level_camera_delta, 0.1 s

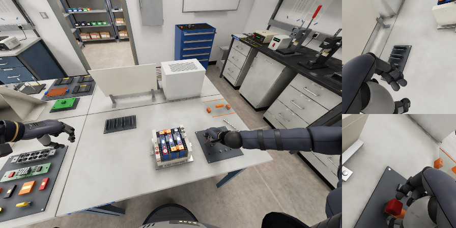R 220 634 362, -1 100 3, -22 -3 98, 18, tips 15 24 124, 15 70 126, 6 44 75, -10 40 66, -22 39 59. L -418 433 241, 0 100 -1, -53 0 -85, 19, tips 15 -30 124, 24 -64 125, 7 -64 125, -10 -40 66, -22 -39 60. Base. Camera 675, 0 74 67, 100 0 0

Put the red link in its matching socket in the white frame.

R500500500500500500493t501505500i500495500m500500500r500500500l500500500 L500500500500500500501t500500500i500500499m500501500r500500500l500500500 B500500500
